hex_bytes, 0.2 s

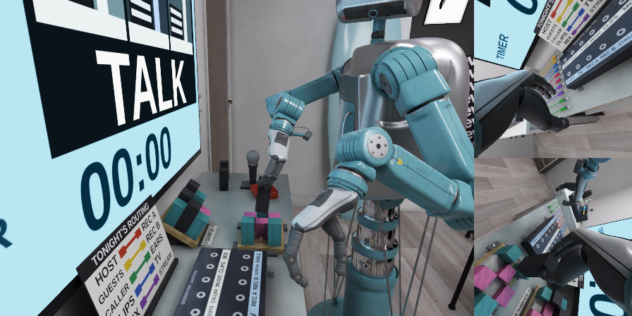R 75 284 779, -40 92 4, -8 0 -100, 30, tips 15 23 124, 20 68 125, 4 68 125. L 133 317 432, 10 94 -33, 96 0 28, 58, tips 15 -10 124, 21 -83 125, 4 -84 125. Base. Camera 482, 0 27 96, 100 1 0

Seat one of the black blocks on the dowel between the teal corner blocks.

8338808AB8157F0816D7280080080080080080080080080080080080080080080064D800800800800800800800800800800800800
